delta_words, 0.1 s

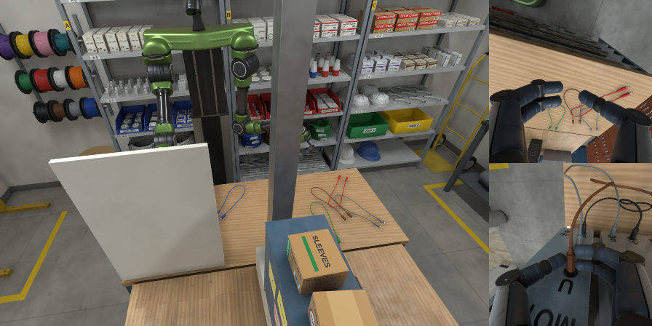R -494 852 708, -24 96 -15, 93 27 23, 10, tips 0 -14 130, 12 13 130, -12 13 131. L 313 961 1260, 7 97 -22, 95 0 31, 21, tips 0 20 130, 12 -18 130, -12 -19 130. Base. Camera 1113, -2 63 78, 100 3 0

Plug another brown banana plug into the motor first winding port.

R right 0 close 5t500501500i500495500m500499500 L right 0 tipaway 0t500500500i500500500m500500500 B500500500
